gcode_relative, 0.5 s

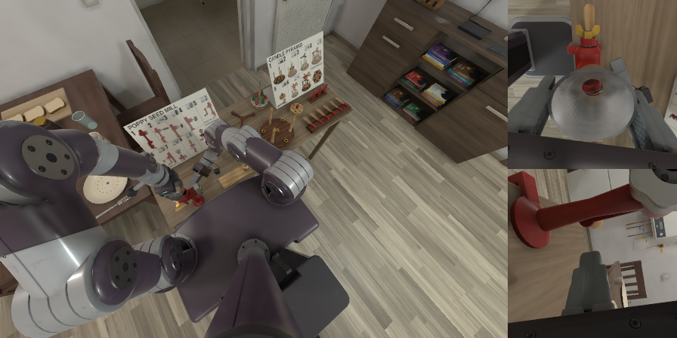R 357 102 74, -40 90 -20, 0 22 98, 0. L 300 127 269, 0 1 -100, 98 -19 0, 79. Base. Camera -13 -31 912, 30 -20 -93, -56 -83 0

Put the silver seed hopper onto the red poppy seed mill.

T1 G91 G1 X0.1 Y0.1 Z-0.4
T2 G91 G1 X-1.1 Y-0.6 Z-13.5 A0.0 B0.0 C0.0 S69.2
